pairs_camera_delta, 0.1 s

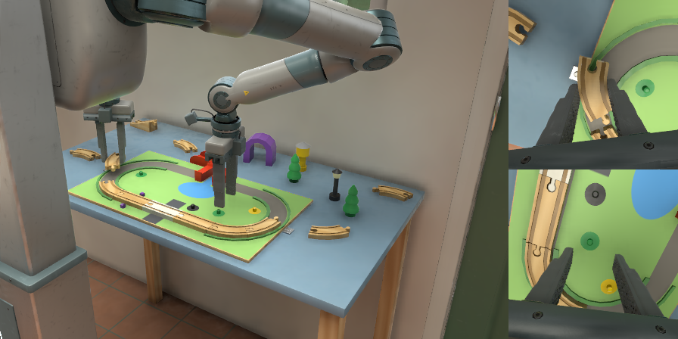R -71 65 1286, -3 90 44, 36 -40 84, 57. L -402 -34 1492, -3 90 44, 100 4 -1, 39. Base. Camera 678, 2 -90 -43

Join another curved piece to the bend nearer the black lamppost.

R: position x=+66 y=+14 z=-17 rotation rx=+0.1 ry=-6.3 rz=-3.0 | L: position x=+2 y=+21 z=-31 rotation rx=-0.3 ry=+5.8 rz=+2.3 grip=-10 | base forward=+0 left=+0 turn_left=+0.0
